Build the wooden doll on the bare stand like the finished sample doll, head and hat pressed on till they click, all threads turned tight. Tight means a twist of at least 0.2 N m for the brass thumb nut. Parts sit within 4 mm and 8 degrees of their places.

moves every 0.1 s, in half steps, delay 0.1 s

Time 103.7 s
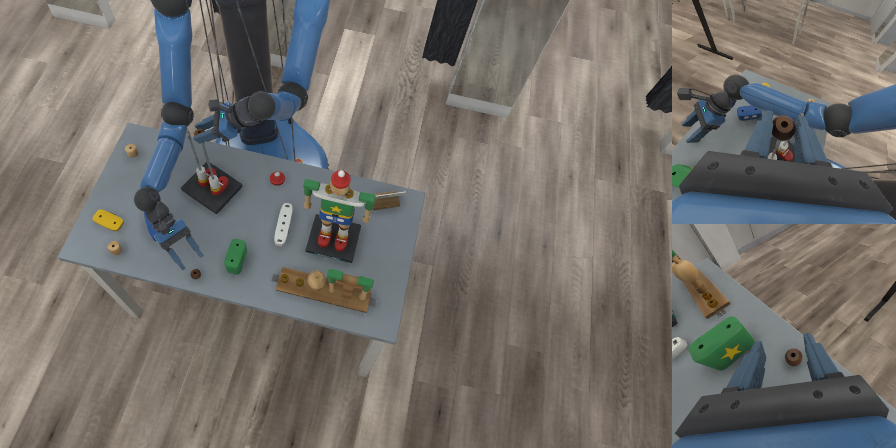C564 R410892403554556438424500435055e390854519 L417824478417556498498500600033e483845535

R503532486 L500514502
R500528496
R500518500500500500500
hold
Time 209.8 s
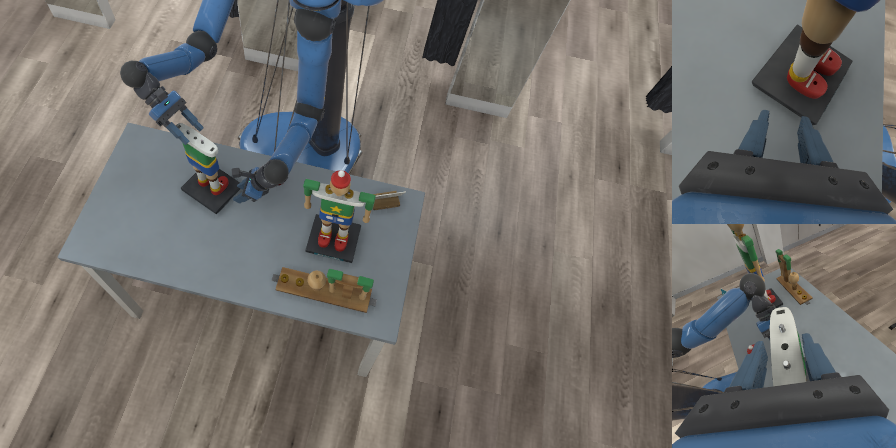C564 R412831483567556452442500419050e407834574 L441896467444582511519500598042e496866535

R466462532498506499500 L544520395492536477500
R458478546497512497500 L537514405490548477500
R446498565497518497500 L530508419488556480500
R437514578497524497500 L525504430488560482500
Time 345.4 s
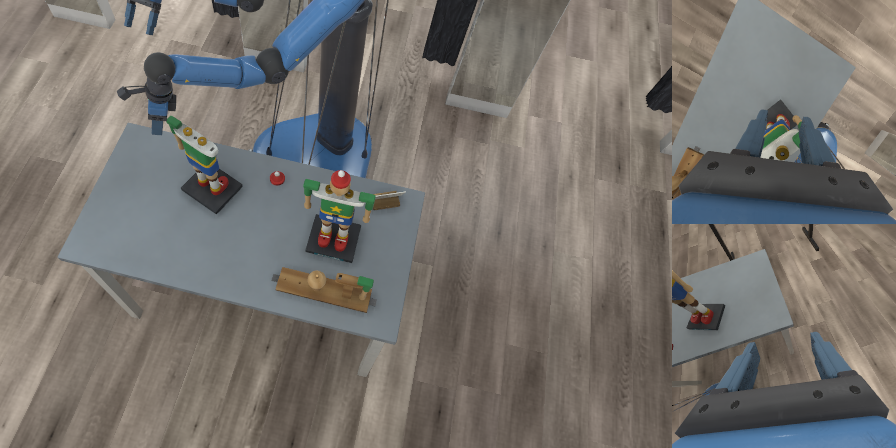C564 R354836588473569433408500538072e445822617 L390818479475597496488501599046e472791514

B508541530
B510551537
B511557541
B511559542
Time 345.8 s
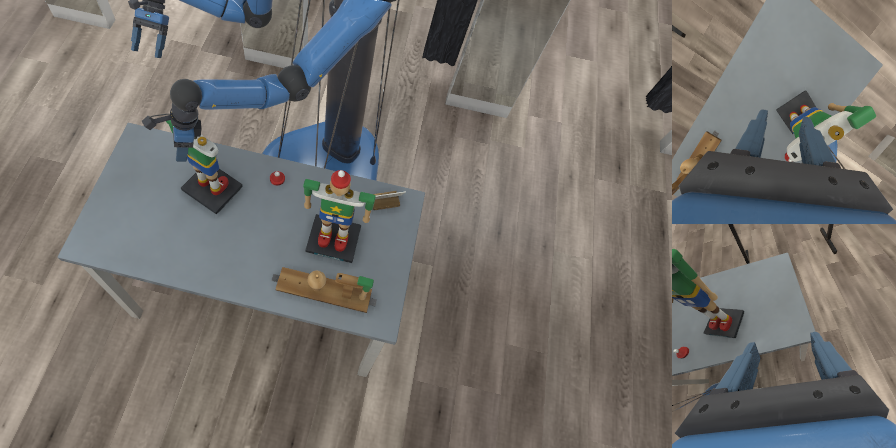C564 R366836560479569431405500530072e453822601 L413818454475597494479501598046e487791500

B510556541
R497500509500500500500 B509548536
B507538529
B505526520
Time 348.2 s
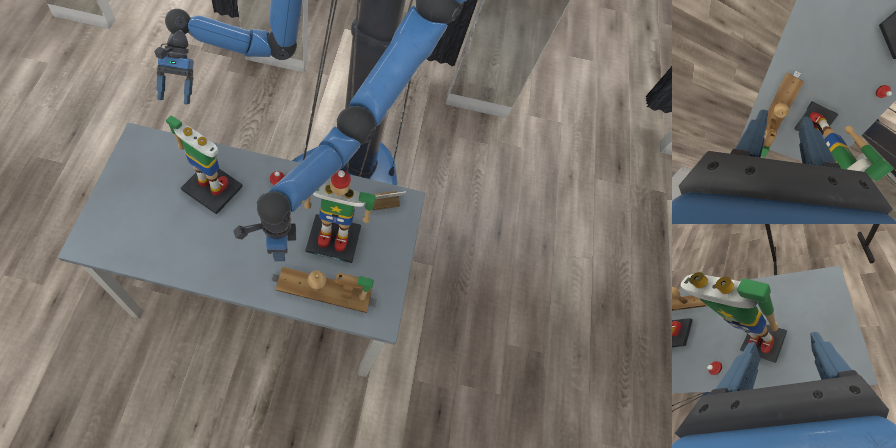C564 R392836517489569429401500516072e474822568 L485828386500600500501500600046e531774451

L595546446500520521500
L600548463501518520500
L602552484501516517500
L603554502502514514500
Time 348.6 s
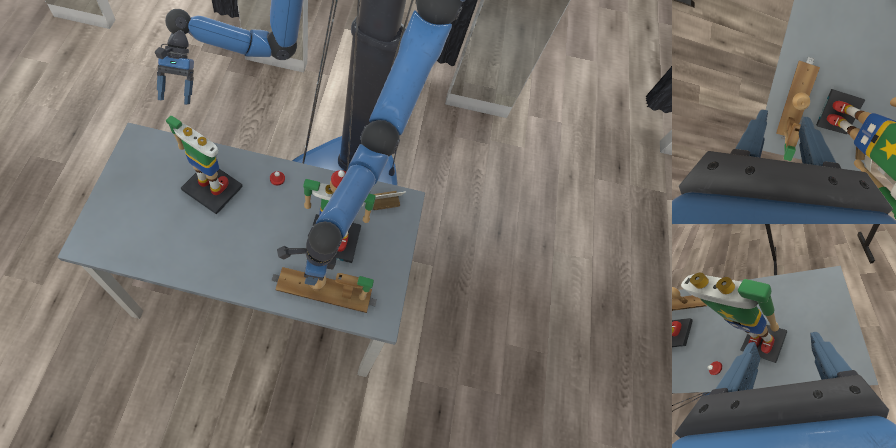C564 R392836517489570429401500516072e474822568 L507838377485599502516500599046e547784449

L605556516503512513500
L603554526502508512500
L594550531502506509500
L580544529502504506500
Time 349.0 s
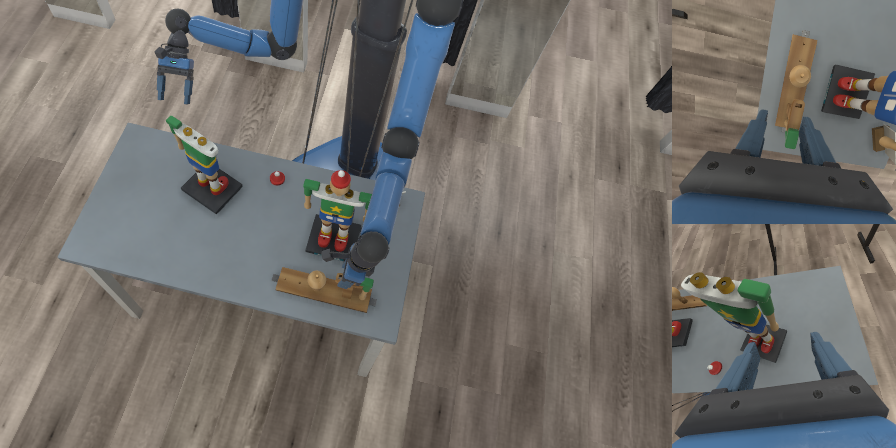C564 R392836517489569429401500516072e474822568 L529850382476597505523500597046e562797457

L559542523
L538542517501502502500
L518538509
L505532503
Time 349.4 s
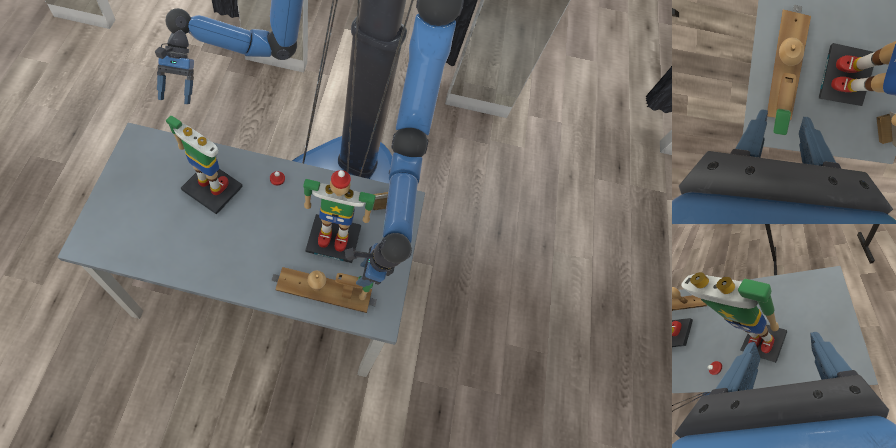C564 R392836517489569429401500516072e474822568 L539859386474596507524500597046e567801461

L500518500
hold
hold
hold
hold
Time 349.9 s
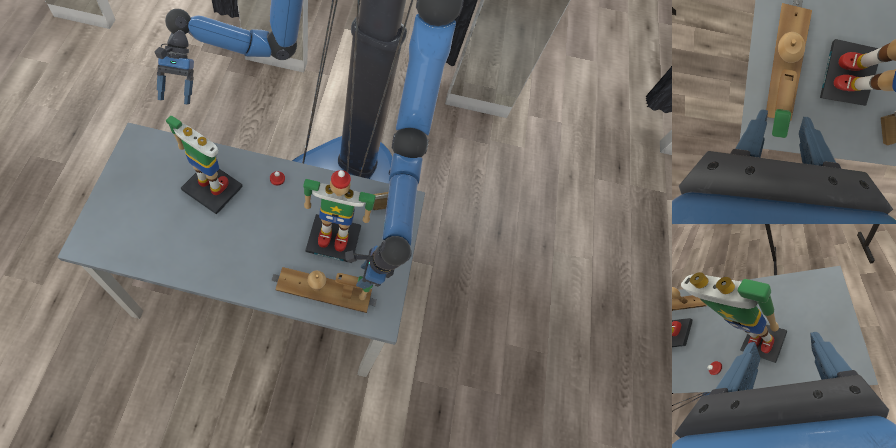C564 R392836517489569429401500516072e474822568 L539862386475597507524500597046e567801461

hold
L502500499
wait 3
L507512499499498498500
L510528497499496498500
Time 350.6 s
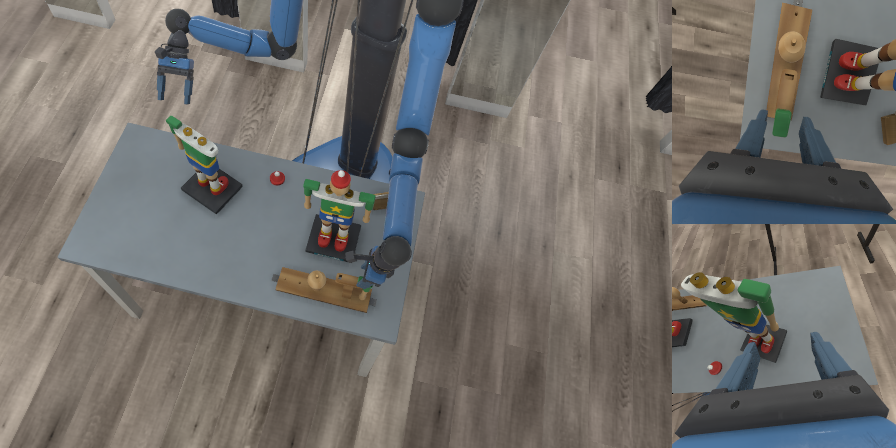C564 R392836517489570429401500516072e474822568 L539862386475597507524500597046e567801461

L509534498
L504530499
L502524499
L500516500
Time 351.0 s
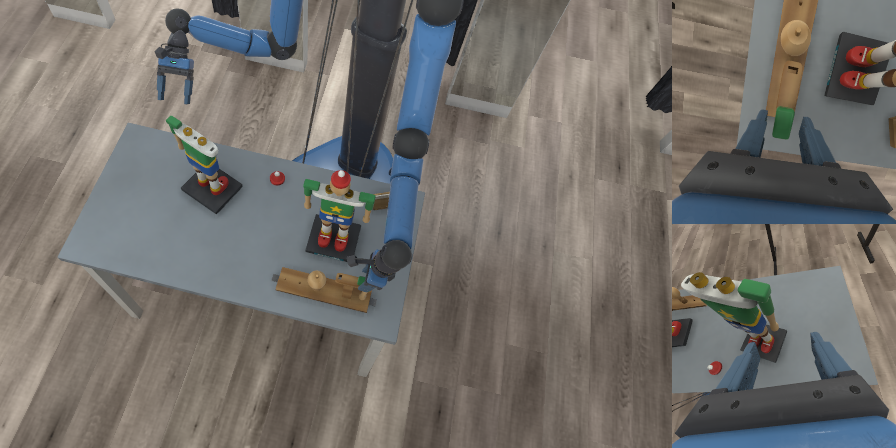C564 R392836517489570429401500516072e474822568 L541868385475597506523500597046e567801460

hold
hold
L500500500498500501460
L500500500498500501460
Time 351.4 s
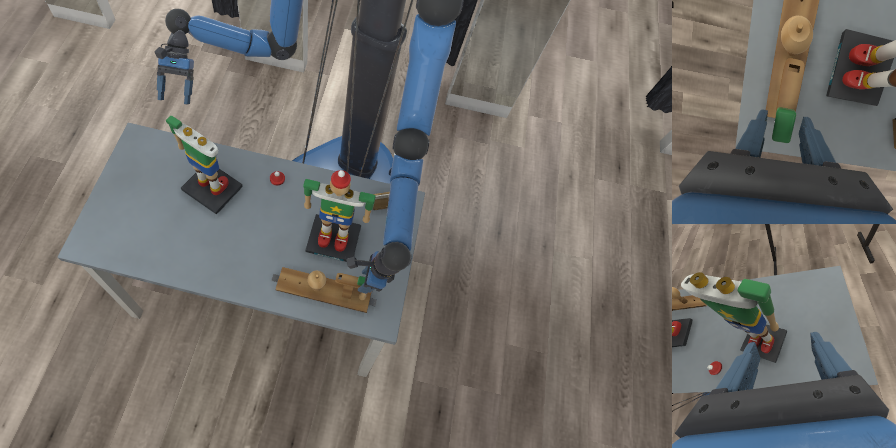C564 R392836517489570429401500516072e474822568 L541871385475597506523500597046e567801460

L500500500500500500460
L500500500500500500460
L500500500500500500471
hold
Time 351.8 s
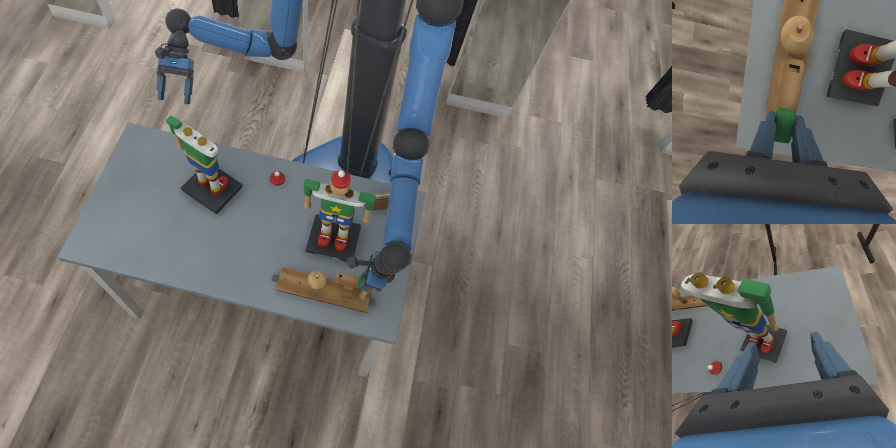C564 R392836517489569429401500516072e474822568 L541871385475597505523501597025e567801460

hold
hold
L500484500
L500470500
L499466493
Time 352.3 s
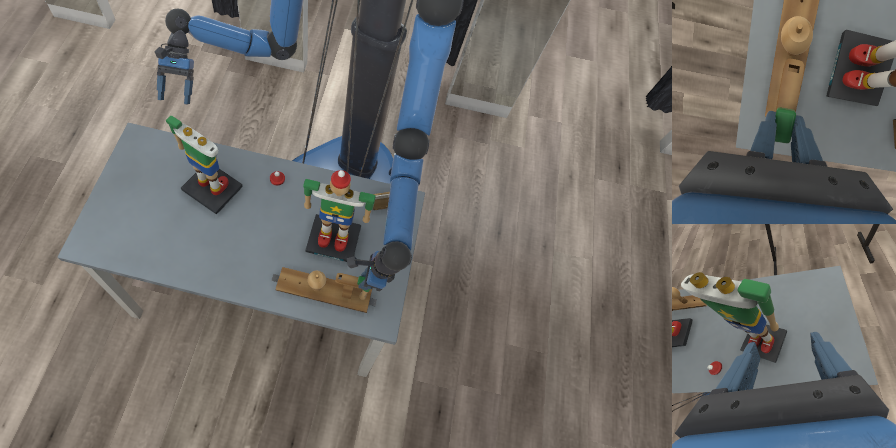C564 R392836517489570429401500516072e474822568 L541869385475597505523501597025e567801461

L497468481500500497500
L496474464498500491500
L494482450496500485500
L486486452496502480500
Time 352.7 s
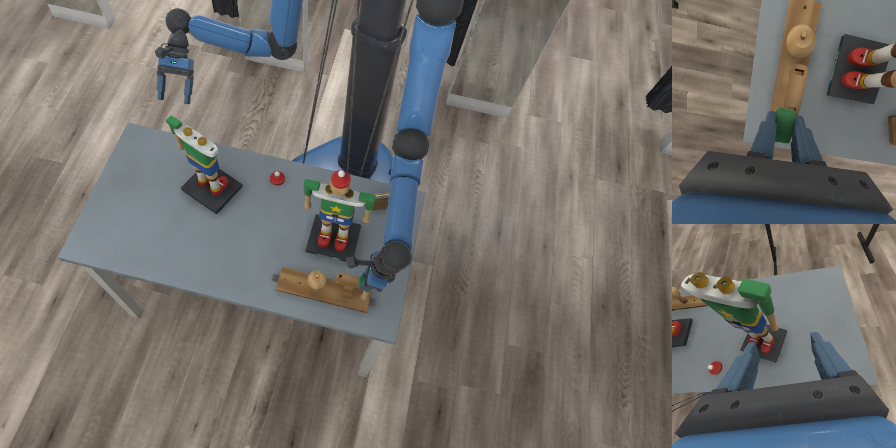C564 R392836517489569429401500516072e474822568 L540863379479598504523501597025e565795454

L473484465496504480500
L453474482496506485500
L432464497496508493500
L413456508499510498500
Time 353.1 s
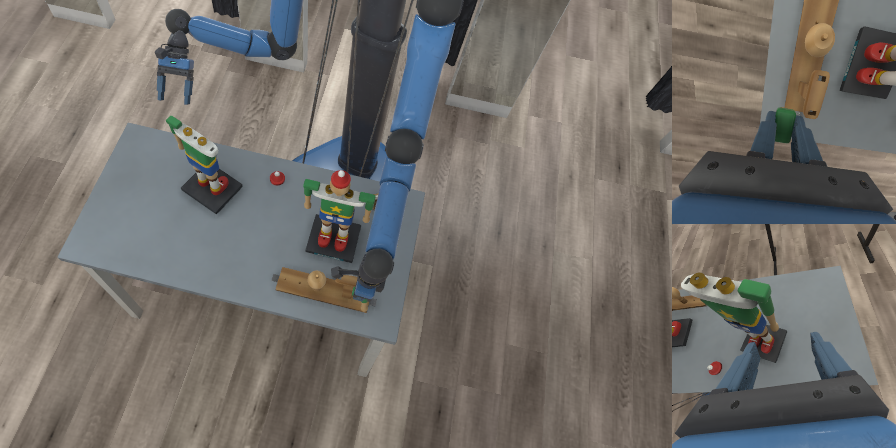C564 R392836517489570429401500516072e474822568 L532858373492600502526500597025e556786448

L399450514501512502500
L392450521502512506500
L390452528504512507500
L389452533502512509500
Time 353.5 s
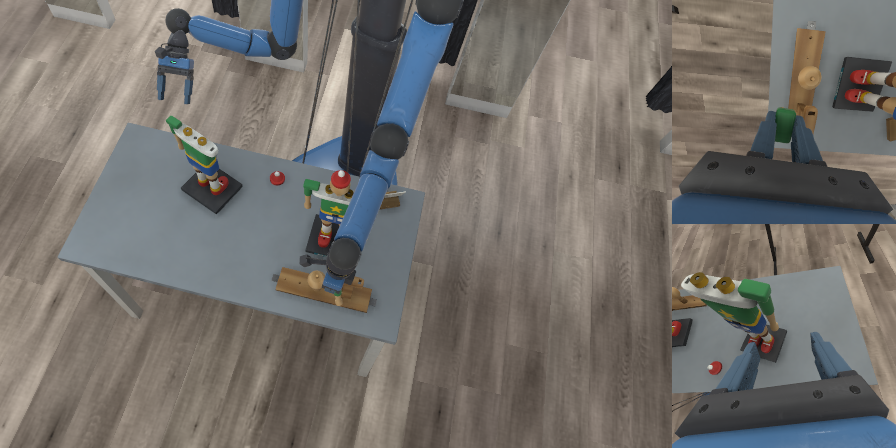C564 R392836517489570429401500516072e474822568 L510848377490599503534500594025e545780448

L390456540502510509500
L391460548504510507500
L395464555505510506500
L397466561502510506500
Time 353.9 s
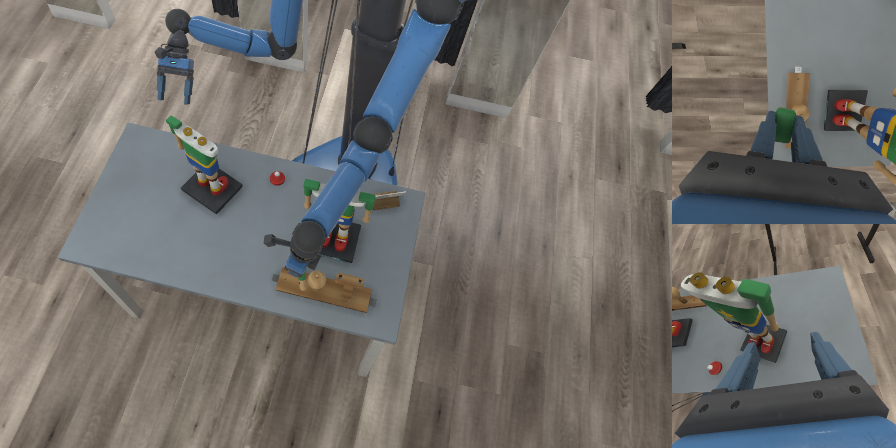C564 R392836517489570429401500516072e474822568 L485839386485599507542500591025e534776451

L402472567501508504500
L407476576503508503500
L415476585503508503500
L423478594501508502500
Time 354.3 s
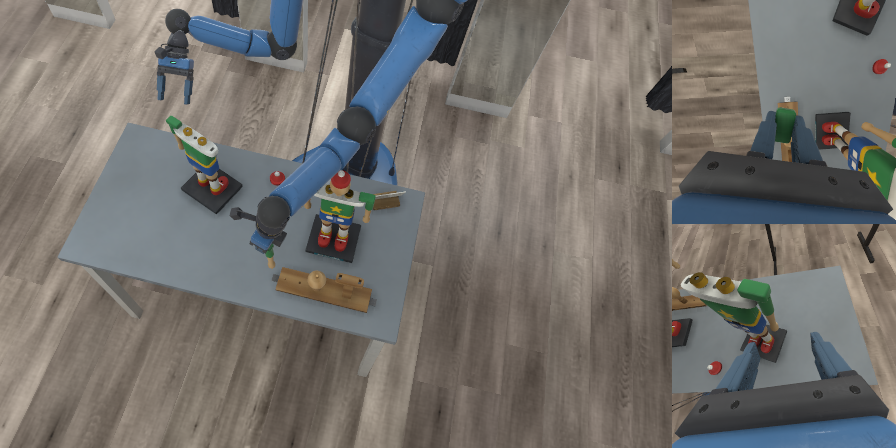C564 R392836517489570429401500516072e474822568 L464832401483598509548500588025e524777459

L430480601501506502500
L439478604501506502500
L448478609500506500500
L456480613500506500500
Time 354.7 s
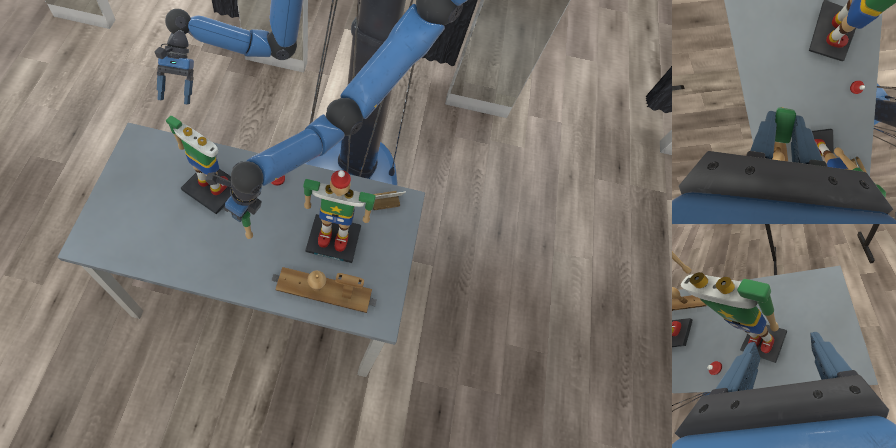C564 R392836517489570429401500516072e474822568 L449828424482598510552500585025e519784471

L461482614500506500500
L463482615500506500500
L465484613502506499500
L469490602502504499500
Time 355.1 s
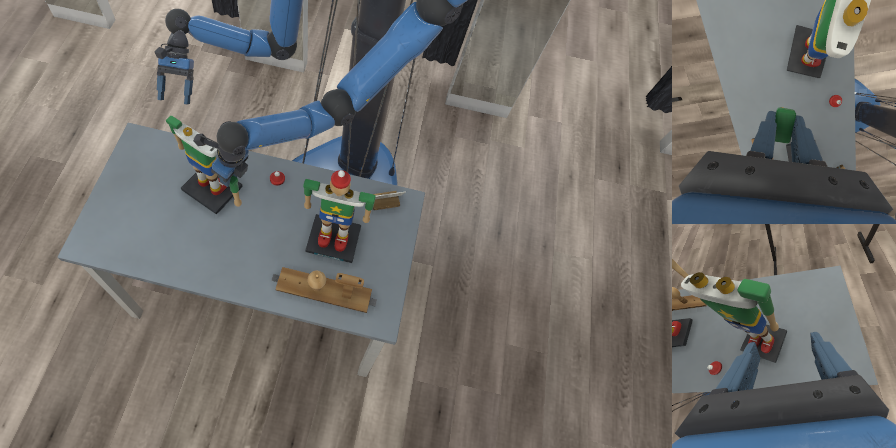C564 R392836517489570429401500516072e474822568 L440824449483598510556501583025e516790484

L470494588500502500500
L467504570500502500500
L466512550
L469514531
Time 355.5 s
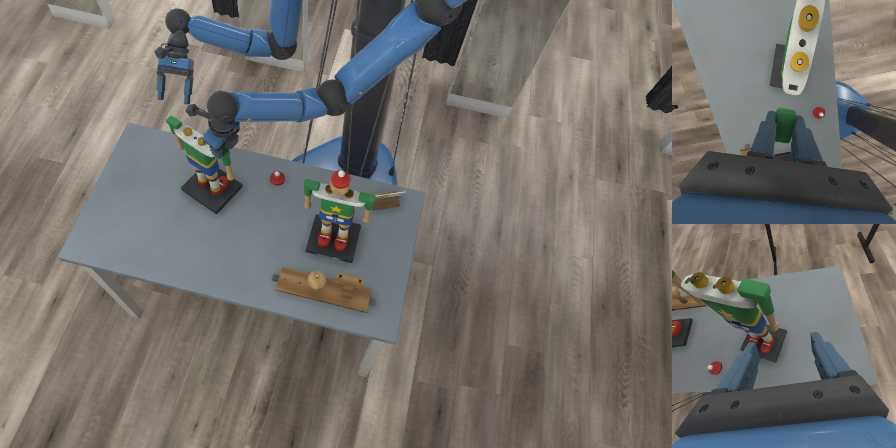C564 R392836517489569429401500516072e474822568 L434823466484598511557501582025e513790490

L477514519500500500500
L486506509
hold
hold
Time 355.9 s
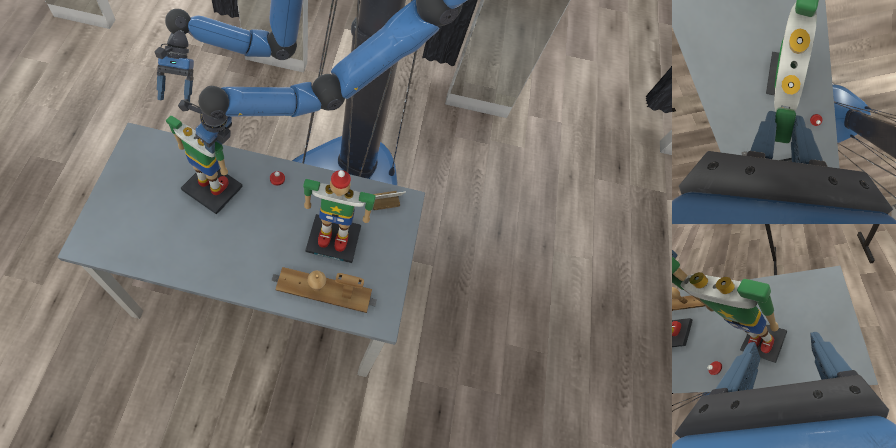C564 R392836517489570429401500516072e474822568 L429826471484598511557500582025e510788492

hold
hold
L500500500
L500500503
L498498504502502499500
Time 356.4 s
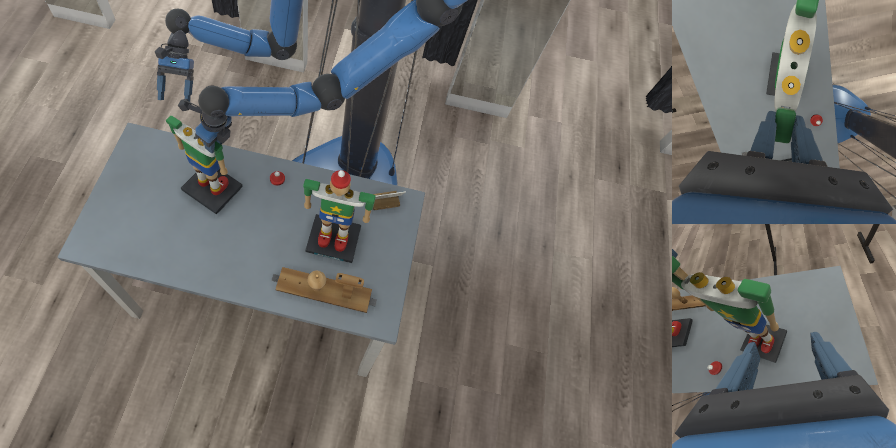C564 R392836517489570429401500516072e474822568 L429826471484598511558500582025e510788492

hold
hold
L501504502
L501508502
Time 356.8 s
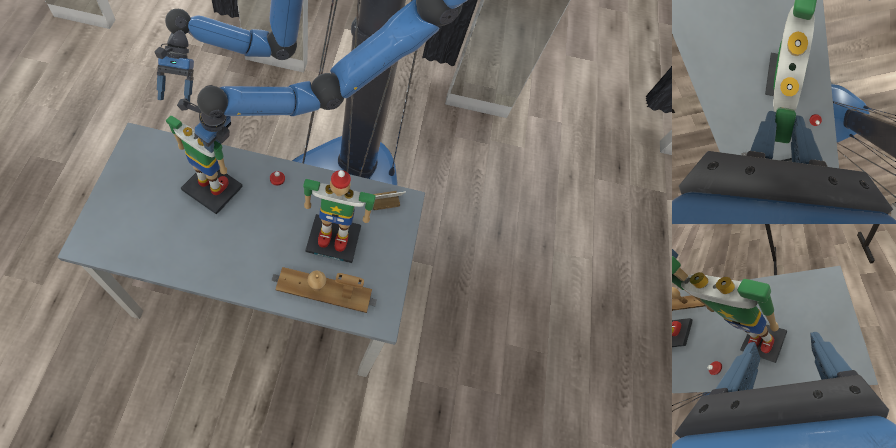C564 R392836517489569429401500516072e474822568 L428826471485598512558499581025e510788492

L500510500
L500512500
L502512499
L501512502
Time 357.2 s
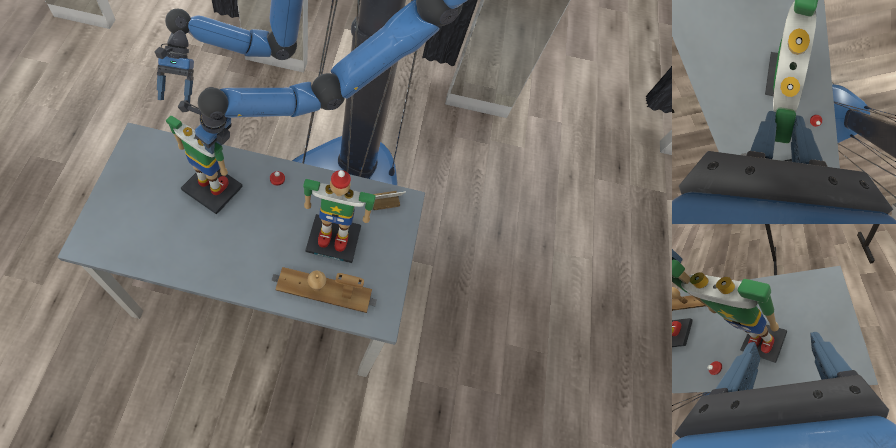C564 R392836517489569429401500516072e474822568 L429828471485598511558500581025e510789492

L500512503
L500510503
hold
hold
